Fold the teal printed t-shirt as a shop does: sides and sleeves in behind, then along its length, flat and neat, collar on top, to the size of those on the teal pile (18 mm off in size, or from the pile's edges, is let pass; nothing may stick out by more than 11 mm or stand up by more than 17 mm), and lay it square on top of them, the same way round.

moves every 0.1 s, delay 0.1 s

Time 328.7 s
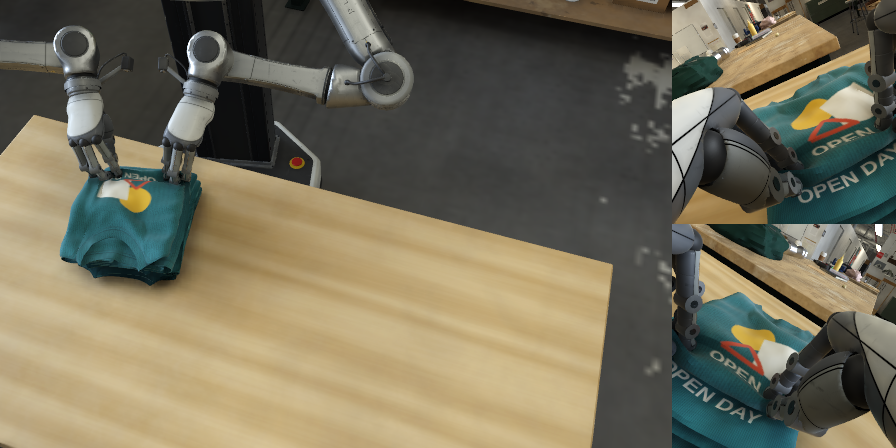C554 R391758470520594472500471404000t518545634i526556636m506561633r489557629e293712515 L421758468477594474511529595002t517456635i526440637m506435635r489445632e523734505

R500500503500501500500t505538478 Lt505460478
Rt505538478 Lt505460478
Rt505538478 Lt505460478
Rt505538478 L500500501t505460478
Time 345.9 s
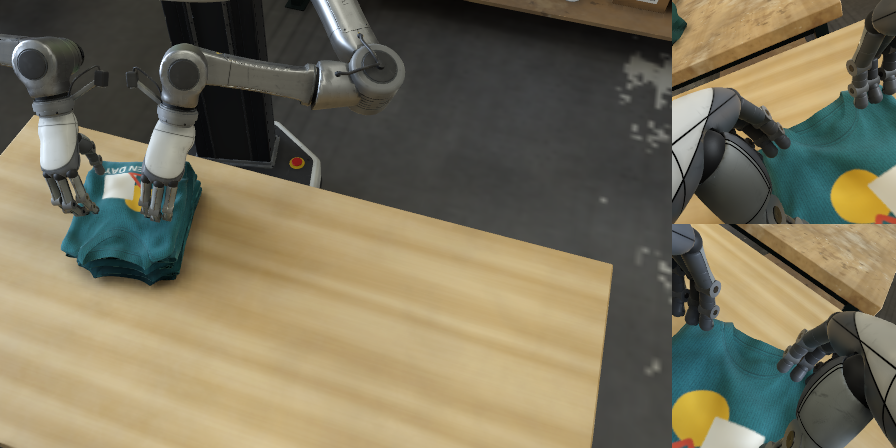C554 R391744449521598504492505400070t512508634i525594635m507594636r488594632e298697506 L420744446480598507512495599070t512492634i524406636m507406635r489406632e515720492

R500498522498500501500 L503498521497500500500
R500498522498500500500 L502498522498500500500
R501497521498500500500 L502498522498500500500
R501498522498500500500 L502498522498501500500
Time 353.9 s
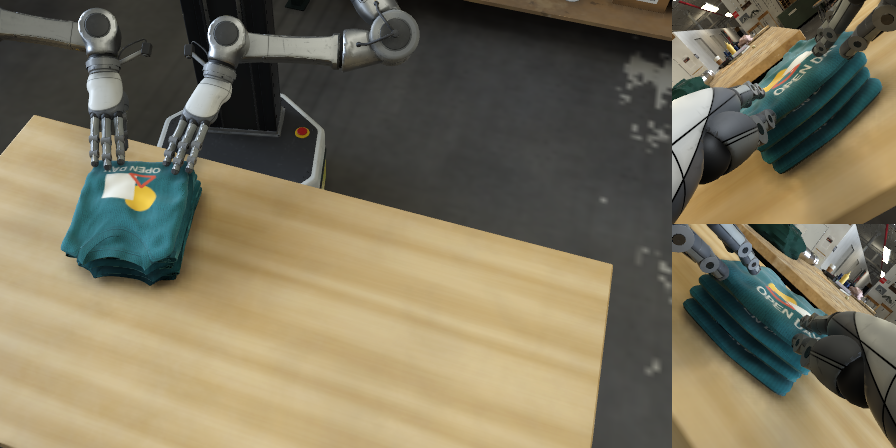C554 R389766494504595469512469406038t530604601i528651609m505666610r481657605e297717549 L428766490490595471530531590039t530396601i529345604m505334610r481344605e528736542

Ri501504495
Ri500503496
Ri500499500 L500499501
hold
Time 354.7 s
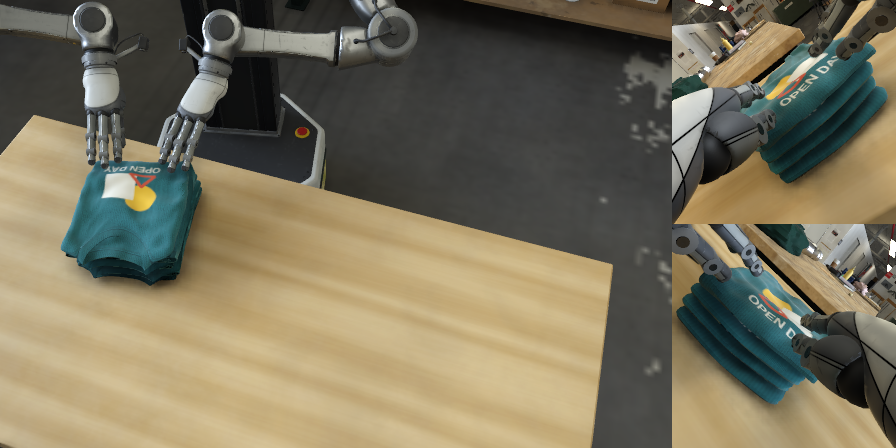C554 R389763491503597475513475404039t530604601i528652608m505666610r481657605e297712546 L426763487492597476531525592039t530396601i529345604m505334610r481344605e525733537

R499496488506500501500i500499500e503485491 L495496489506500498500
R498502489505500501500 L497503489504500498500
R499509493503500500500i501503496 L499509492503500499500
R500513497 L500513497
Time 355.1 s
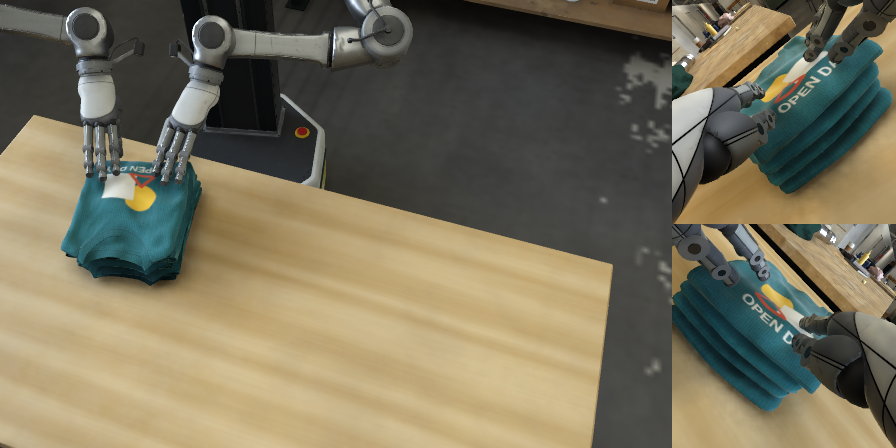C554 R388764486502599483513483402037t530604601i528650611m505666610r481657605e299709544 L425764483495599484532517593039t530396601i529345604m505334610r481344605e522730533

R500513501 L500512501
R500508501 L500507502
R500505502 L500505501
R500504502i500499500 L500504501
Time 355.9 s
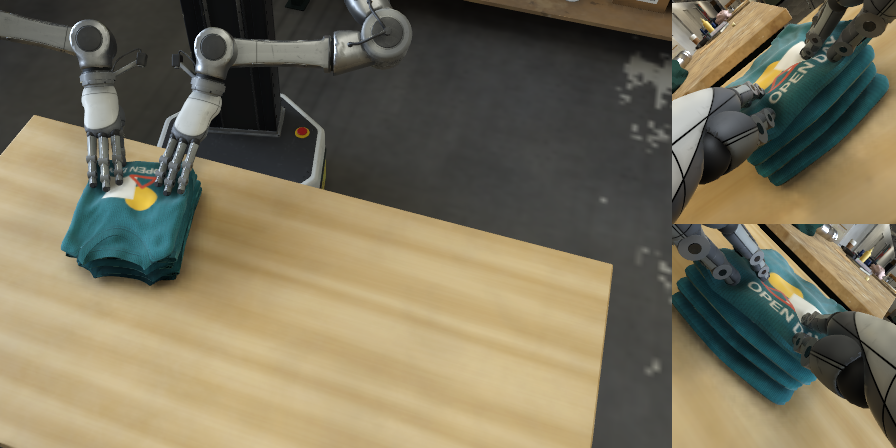C554 R389769486502598482513482402038t531605600i528654606m505666610r481657605e300713545 L425769483494598483532517593039t531395600i529345604m505334610r481344605e523732535

R503500501i501501496 L503500500t500501502
R503500501i501501497m500499501 L503500501
R503500501t500499502i501500500 L503500501t499502502
R503499500i500500501 L504500500m499501501
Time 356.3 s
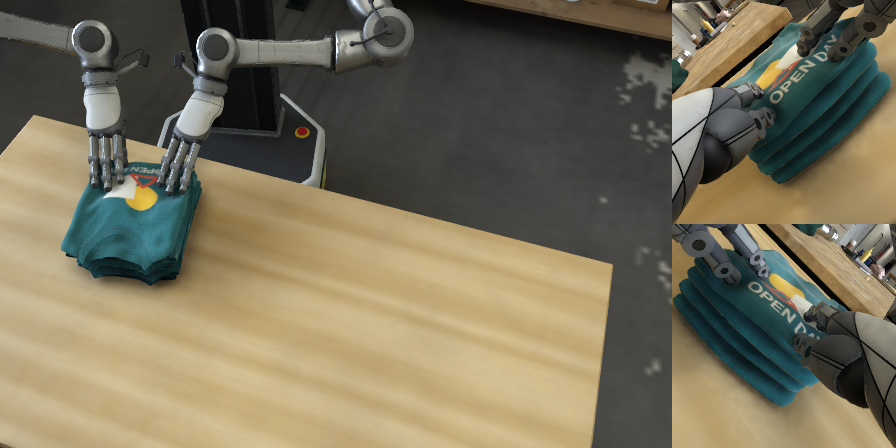C554 R390769486502598482512482402039t531605600i529655603m504666610r481657605e300713544 L426769483494598483532518593038t531394600i529345604m505334610r481344605e524732535

R503500500i500499503 Lt500499499
R502500501i500500501 Lt500500501
hold
Rt499498502 Lt499504504
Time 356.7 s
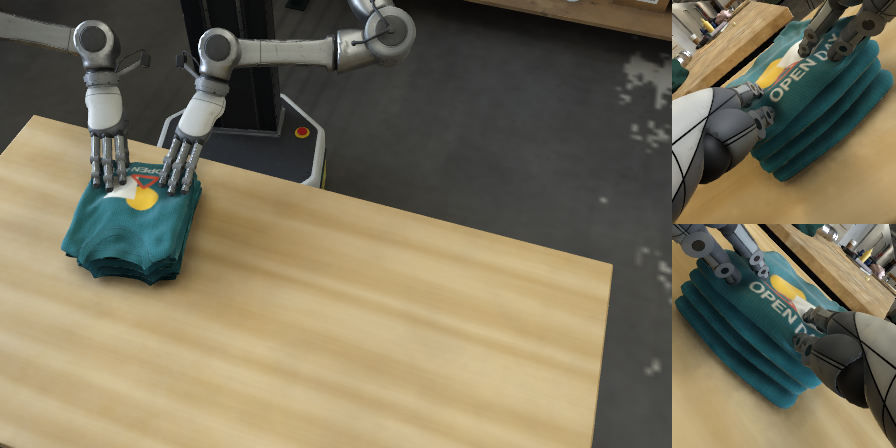C554 R391769486502598482512482402039t531605601i529655605m504666610r481657605e301713544 L427769482494598483532518593038t531394599i529345604m505334610r481344605e524732536

Lt499504504
hold
Lt499503504
R501500500 L501500501
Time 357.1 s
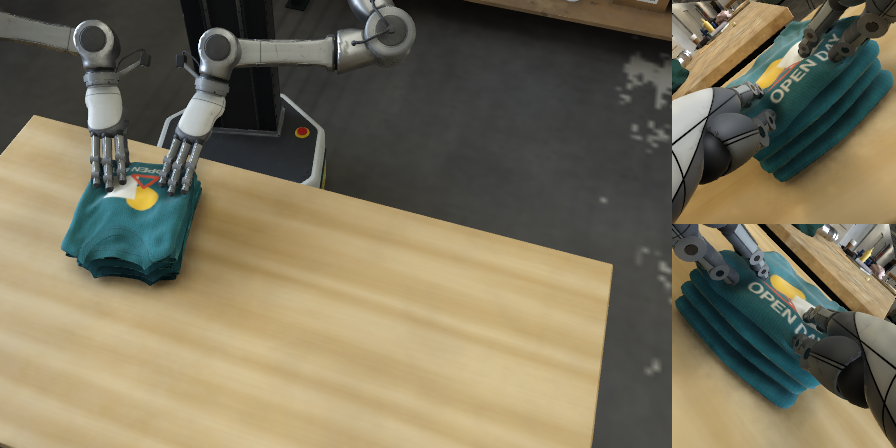C554 R391769486502598482512482402039t530605601i529655604m504666610r481657605e301713544 L427769482494598483532518593040t530396601i529345604m505334610r481344605e524732536

R502500500 L503500501
R503501501 L504501501501499500500
R504501501 L504501501
R503501501501499501500
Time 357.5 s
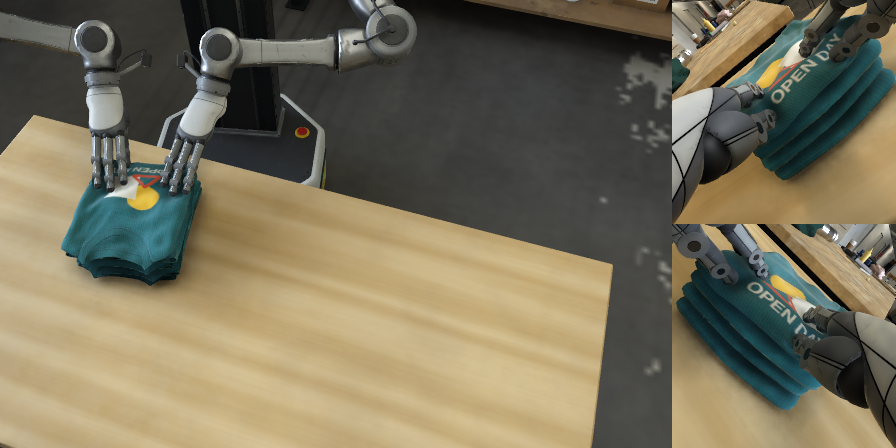C554 R391769486502598482512482402039t530605601i529655604m504666610r481657605e302714543 L428769482494598484532517593039t530395601i529345604m505334610r481344605e525731536

Rm501499500 L501501501500499500500
R501498501e501494497 L501498501
R501493501501500500500t499498503 L501493501t499502503
R500486500502500500500m501500501 L501486500501500500500
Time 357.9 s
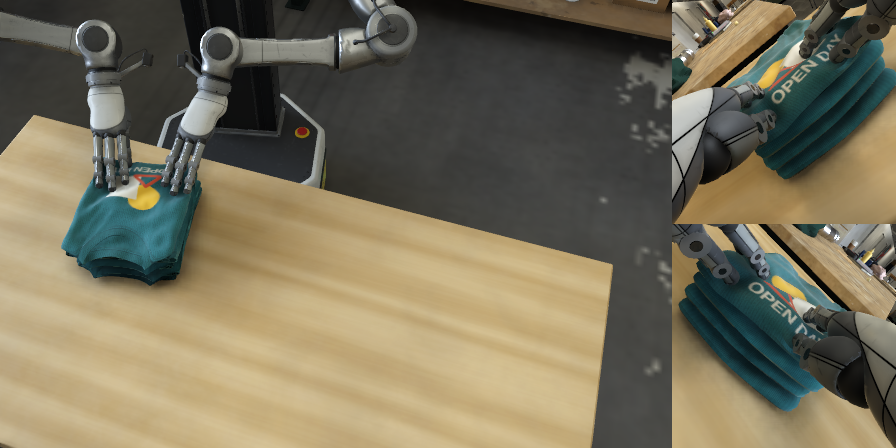C554 R392768486502598483513483402040t530604602i529655604m505665610r481657605e302712542 L428768482494598483531518593041t530397603i529345604m504335610r481344605e525731536

R500480499t500499501 L500480500502500500500
R497476497504500501500t500501499 L499476497504500499500t500499499
R494476495506500501500t500502498m499500500 L497476494506500497500t501498497
R491476493508500501500e497469493 L496476492507500497500t500499499m500499500e491475480
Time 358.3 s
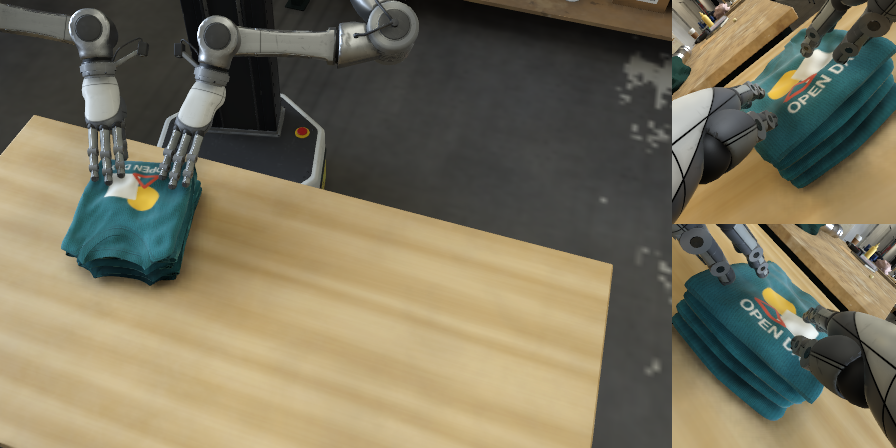C554 R391759484501599489513489402040t530603602i529655604m505665610r481657605e301704541 L428759481496599489531512594040t530396602i529345604m504335611r481344605e524725531

R490476492508500501500 L496476492508500497500t500499499
R492477491508500501500 L498477492508500497500
R494481490509500501500 L499481491508500497500m500499498
R495483490509500502500 L499483489508500497500
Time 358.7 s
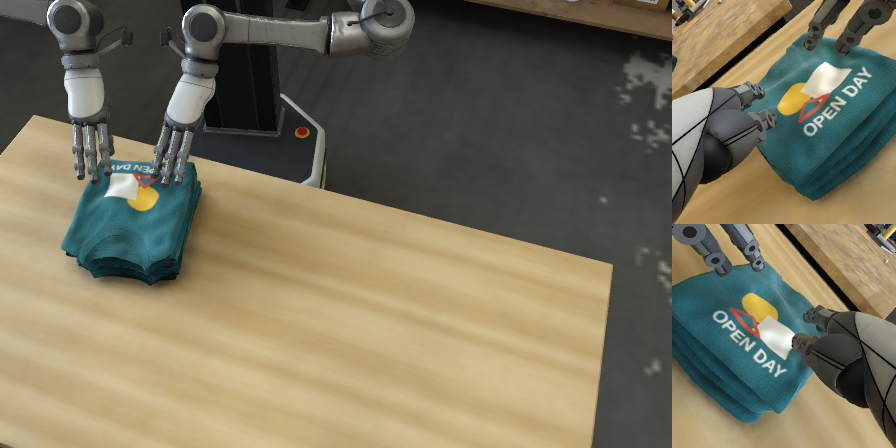C554 R387750481500600502513502401039t530605601i529655604m504665610r481657605e300692538 L427750477500600501532499595040t530396602i529345604m504334610r481344605e521714524

R496483489509500502500 L499483488508500497500m500500499
R496483489509500501500 L499484489509500497500m500501501
R495484490509500501500 L499484489509500497500
R496488493506500501500 L499487493506500498500
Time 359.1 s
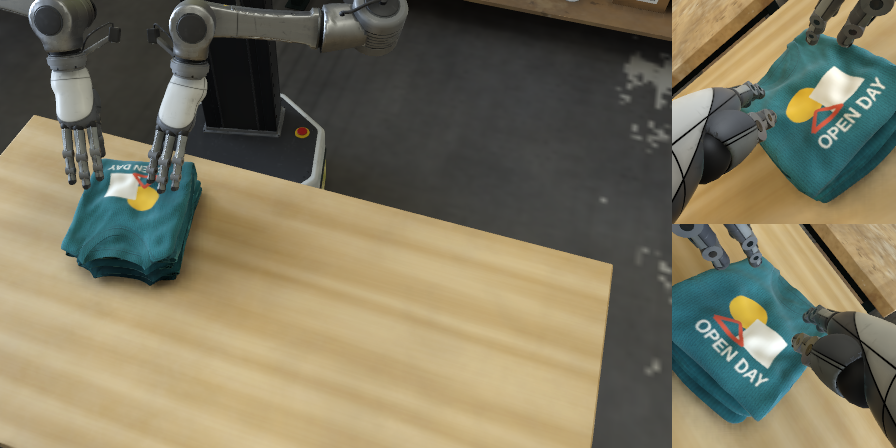C554 R385744476498599516513516402039t530605601i529655604m504665610r481657605e303684535 L427744473505599515531484594039t530395601i529345604m504334610r481344605e516706519

R499493497 L499493497
hold
hold
R500501500499500500500 L500501500499500501500
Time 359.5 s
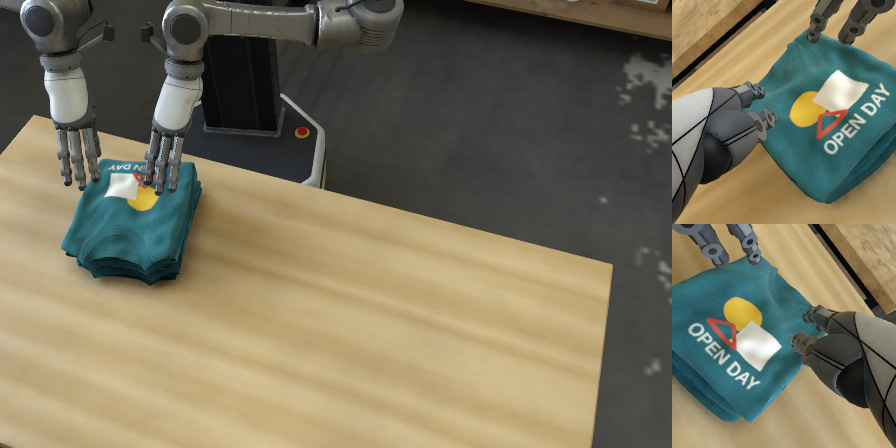C554 R385742475497598518513518403039t530605601i529655604m504666610r481657605e304682535 L427742472506598517531482593039t530395601i529345604m504334610r481344605e515705518

R499510492494500499500 L497510493494500502500
R497520484488500498500 L493519485489500503500
R496525480486501498500e499527503 L491524480487500504500
R497525480486501498500e499528504 L491525480486500505500
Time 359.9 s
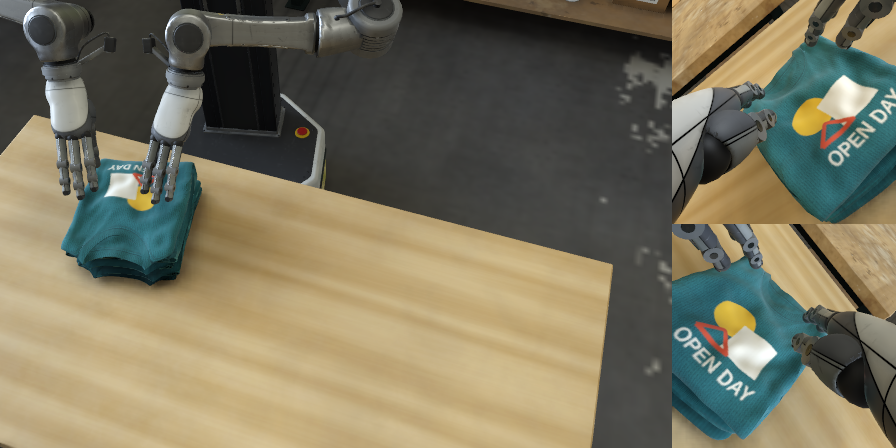C554 R384749469499600504513505401039t530605601i529655604m504666610r481657605e303690536 L424749465502600505532495595039t530395601i529345604m504334610r481344605e514711519

R497523481487500498500e502529503 L494523484488500504500
R498522482489500499500e503527503 L497522488490500503500
R498521482491500499500 L499521489491500503500
R498521483492500499500 L499521490492500503500
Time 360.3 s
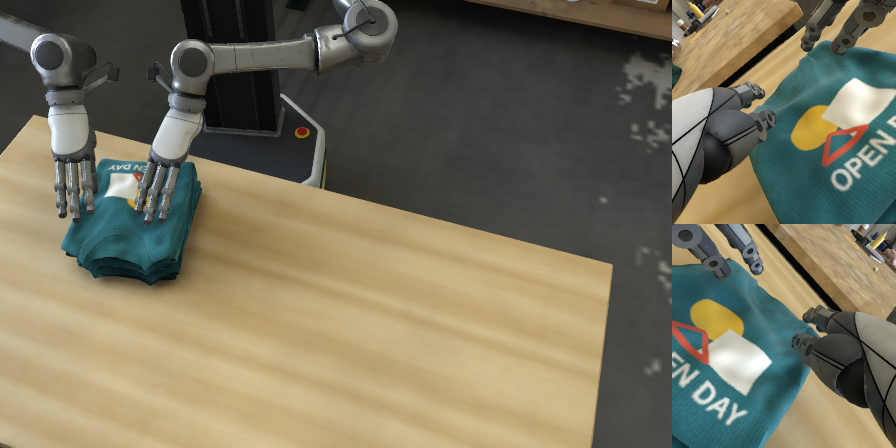C554 R383759459501599489513489401039t530605601i529655604m504666610r481657605e304700537 L422759458497599489532511594039t530395601i529345604m504334610r481344605e513720523

R499520490494500499500 L499520494495500502500
R500519497 L500519498
R499512500 L500512501
R500506501 L500507501
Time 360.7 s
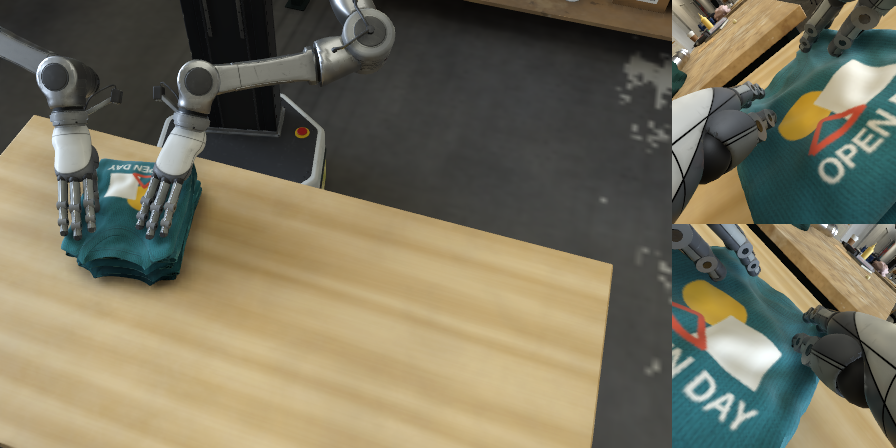C554 R383767456502599484513484402039t530605601i529655604m504666610r481657605e305707539 L422767456495599485532515594039t530395601i529345604m504334610r481344605e513726526

R500504501 L500504501
R500504501 L501503501e500500500
R501502501 L502501501e501498499
R502500501 L502500500
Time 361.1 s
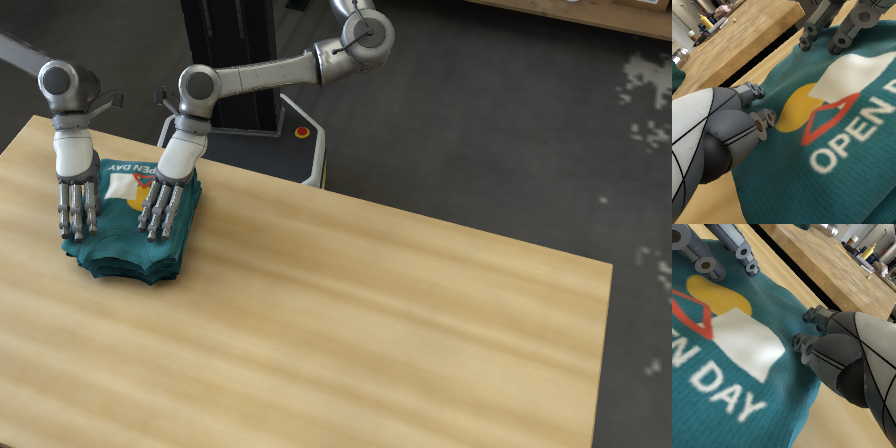C554 R383768456502599484513484402039t531605601i529655604m504666610r481657605e305708539 L422768456495599485532516594039t531395601i529345604m504334610r481344605e513726526

R503500501 L502500500
R503500500 L503499500
R503500500 L504499500
R503499500t500499501
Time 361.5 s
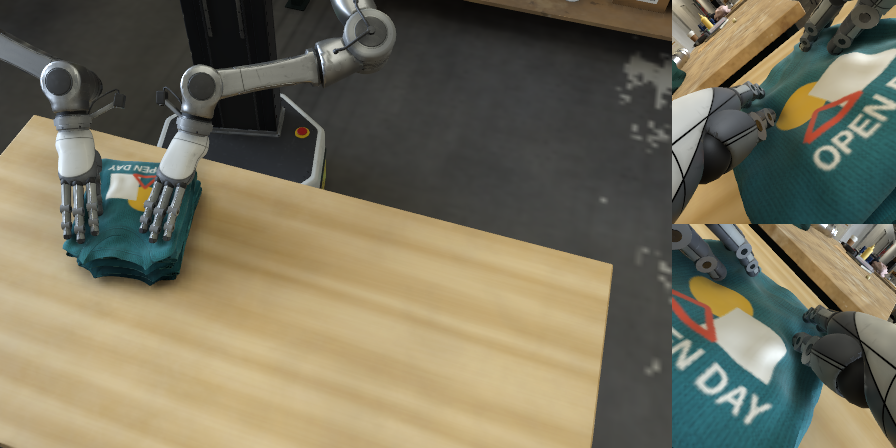C554 R384768456502599484513484402039t531605600i529655604m504666610r481657605e306709538 L423768456495599485532516594039t531395600i529345604m504334610r481344605e514726526

R503499500 L503500501t500501501
R503500501t500498501 L503499501
R502500501t500498501 Lt500502502
Rt500498502
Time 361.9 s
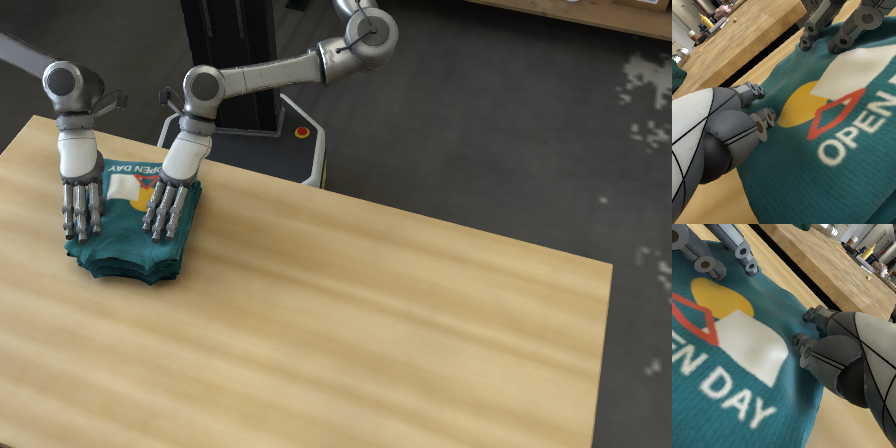C554 R385768456502599484512484402039t531605600i529655604m504666610r481657605e306709538 L424768456495599485532516594039t531395600i529345604m504334610r481344605e515726526

hold
Rt500500501
Rt500499501
R501499501
R501497501t500499502 L500497500
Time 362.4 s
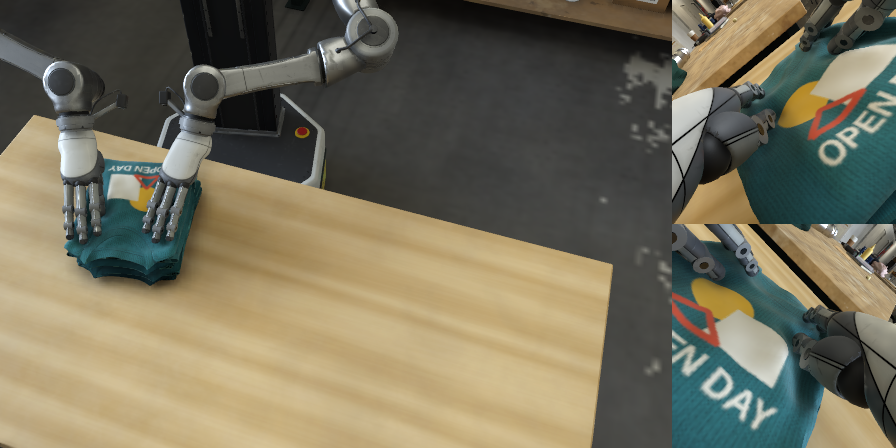C554 R385768456502599484512484402039t530605600i529655604m504666610r481657605e307709538 L424768456495599485532516594039t531395601i529345604m504334610r481344605e515726526

R501494501501500500500 L500495500t500502502
R501491501e501490496 L501491501
R500488501 L501488501500500501500
R499484502501501499500 L502485499501498502500t500499500
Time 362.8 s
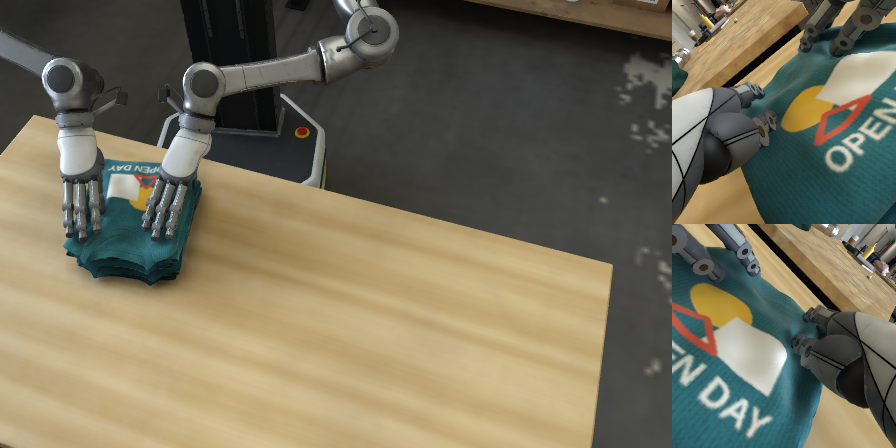C554 R385765456502599485512484402040t530604602i529655604m504666610r481657605e306706537 L424765455495599485531516594041t530397602i529345604m504334610r481344605e515725526

R497483504503503497500t500501499 L504485498503497503500
R494484507503504496500 L507485496504496504500
R491487509503504495500 L510487495504496504500t500499499
R489489511503504495500 L512489494503496504500
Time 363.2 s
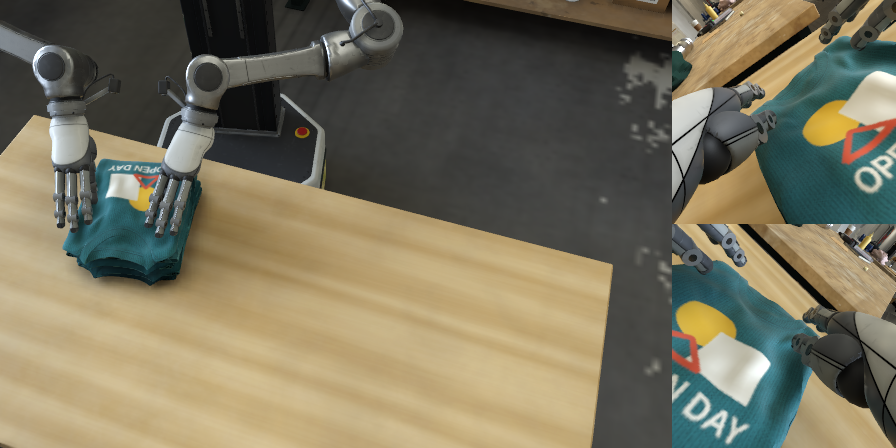C554 R383759458507599488507488401040t530604601i529655604m504666610r481657605e303702539 L427759453490599490526513596040t530396602i529345604m504334610r481344605e517722525

R489492513503504495500 L513491493503496504500
R489494514503504495500 L513494494504495505500
R489497515503504495500 L513496495504495505500e507495501
R490500516502504495500 L512499495503496505500
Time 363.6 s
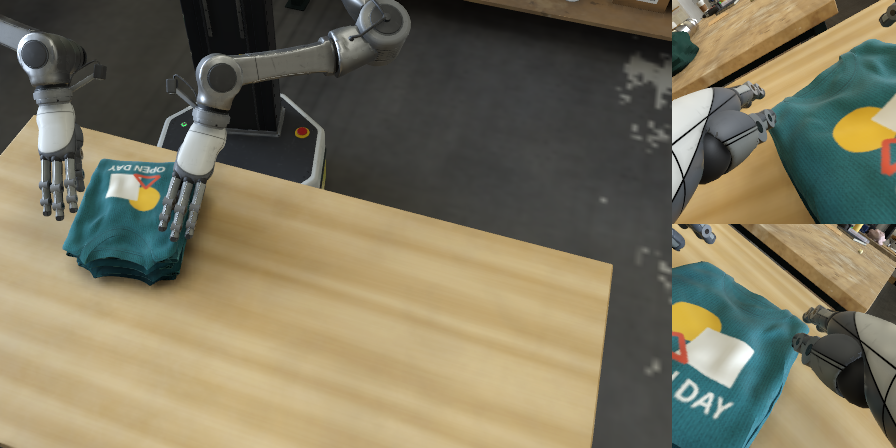C554 R378756464514599492500492400039t530605601i529655604m504666610r481657605e296702543 L432757451484599494518509598039t530395601i529345604m504334610r481344605e520720526

R490502516501503495500 L512502496502497505500
R492504517501503495500 L511504497501498505500
R493505516501503495500e490504512 L510506498502498504500
R495506514501502496500 L509506499502498504500
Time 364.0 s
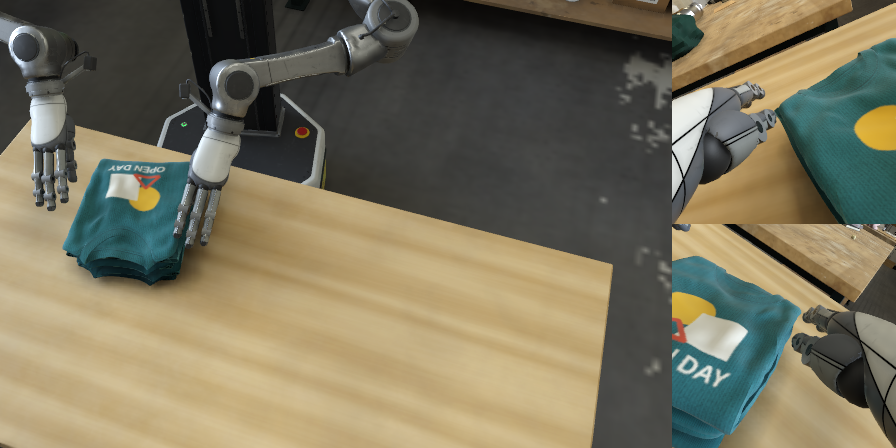C554 R375758471521597492494493400039t530605601i529655604m504666610r481657605e291704550 L436758449477597497514507599039t530395601i529345604m504334610r481344605e524721529

R496506511501501497500 L507506500501498503500
R498505509501501497500 L504505500500498502500
R498504506 L503503500500499501500
R499502504
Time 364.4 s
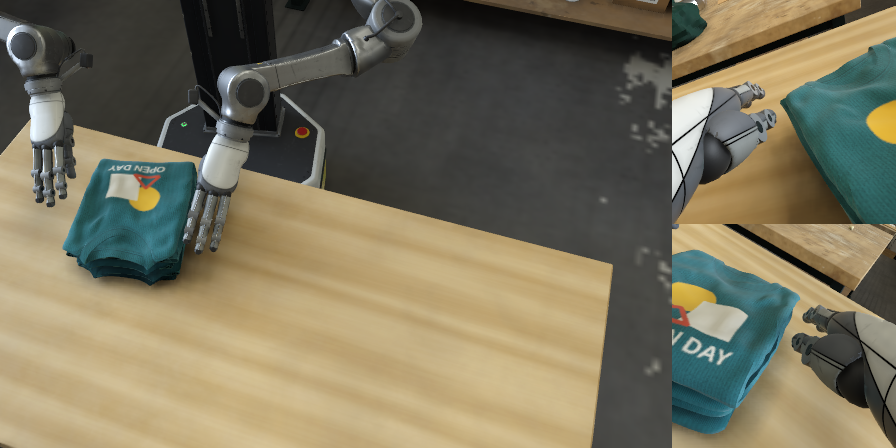C554 R374761474525597493492495400039t530605601i529655604m504666610r481657605e288706553 L438761449474596497512506599039t530395601i529345604m504334610r481344605e525722530

L501500501
hold
hold
R500511497 L499511503
R499522494499501499500 L497521504500500501500
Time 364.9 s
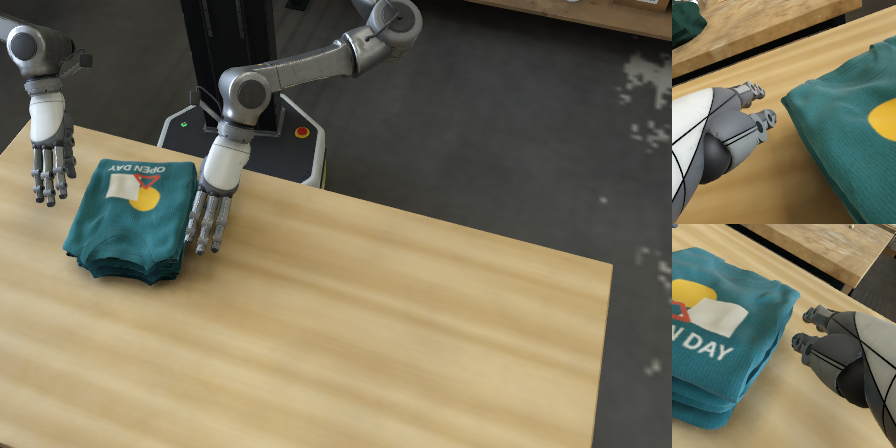C554 R374761474525597493492495400039t530605601i529655604m504666610r481657605e289707553 L439761449474596497512506599039t530395601i529345604m504334610r481344605e525724531

R500520496 L497519503
R501511499 L498511502
R501507501 L499507502
R502506502 L499506501
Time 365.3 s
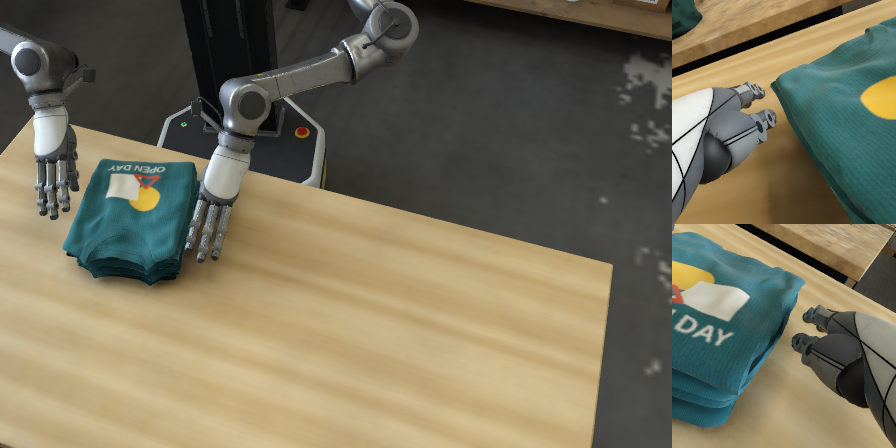C554 R374769473526596492492494401039t530605601i529655604m504666610r481657605e290712554 L437769450473596498512506599039t530395601i529345604m504334610r481344605e524728533

R503504501 L498503501
R504501500 L497501501
R505499500 L496499501
R505499501 L495499502
